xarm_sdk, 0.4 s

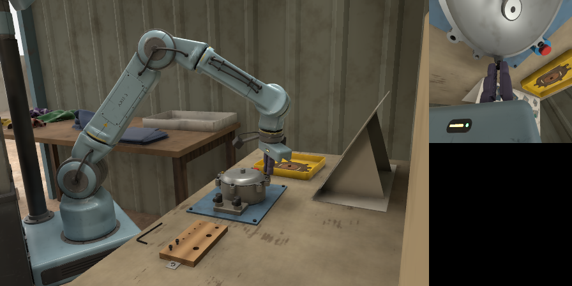R 508 -272 91, 3 15 -99, 16 97 15, 6. Base. Camera -103 -985 405, 51 83 -24, 85 -53 -4
arm.set_servo_cartesian([507.8, -271.7, 91.5, 171.1, 0.3, 170.6])
arm.set_gripper_position(76)
base.move(0.0, 0.0, 0.0)

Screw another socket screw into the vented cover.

arm.set_servo_cartesian([507.5, -266.1, 87.6, 179.9, 0.4, 170.7])
arm.set_gripper_position(0)
base.move(0.1, 0.1, 0.0)
